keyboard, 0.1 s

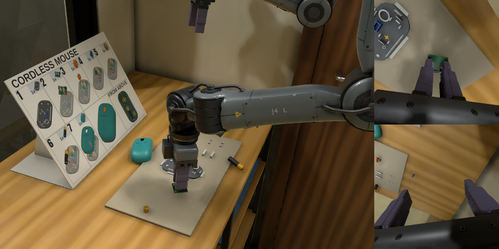R 48 360 1237, -8 99 -11, -18 9 98, 94. L 15 592 735, -2 100 1, 20 1 -98, 17. Base. Camera 646, 3 51 86, 100 -5 0

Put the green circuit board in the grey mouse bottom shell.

L> a1 w4 e8 j2 x4
